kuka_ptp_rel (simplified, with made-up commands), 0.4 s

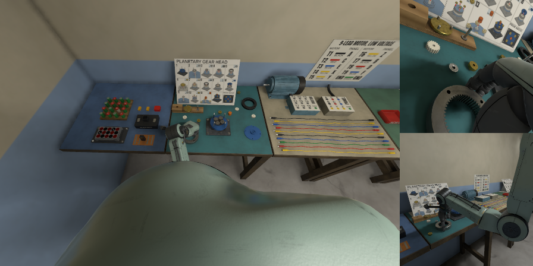R joints 4 1 108 -27 -83 45, 550 -116 901, 0 0 -100, 61 -79 0, 101, tips 19 -3 149, 31 118 150, 8 117 150, -13 50 69. Torso joints 748. Base. Camera 93 -22 1712, 48 -17 -86, -33 -94 0

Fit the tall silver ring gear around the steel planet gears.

PTP_REL {A1 0.01, A2 0.13, A3 1.43, A4 0.07, A5 -1.31, A6 -0.69}
GRIP(86.1)
SET_ring({ring_x -1.0, ring_y 1.9, ring_z -0.5})
